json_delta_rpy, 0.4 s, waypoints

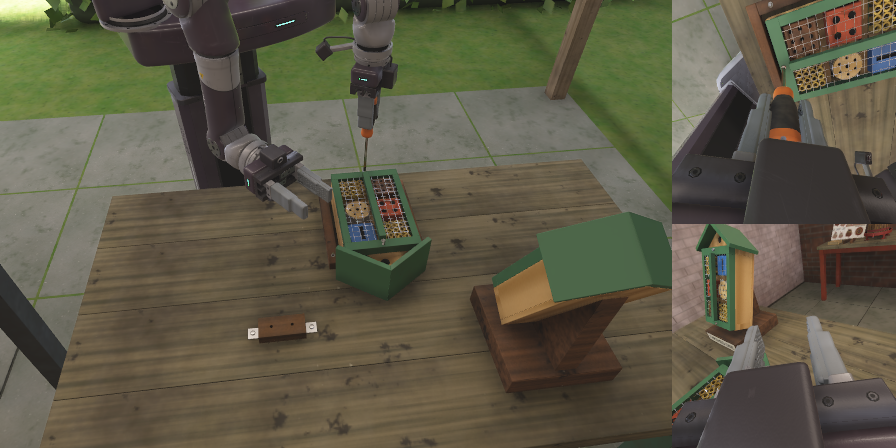R 506 -69 219, 96 26 -5, 26 -97 0, 46. L 360 137 228, -1 0 -100, 63 -78 -1, 27. Base. Camera 1026 -342 763, -60 36 -71, 52 86 0

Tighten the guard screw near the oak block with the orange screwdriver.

{"right": {"position": {"x": 0.2, "y": -0.3, "z": 0.0}}, "left": {"position": {"x": -0.7, "y": -2.2, "z": -1.9}, "rotation": {"roll": -0.3, "pitch": -0.2, "yaw": -51.4}, "grip": 0.19}}
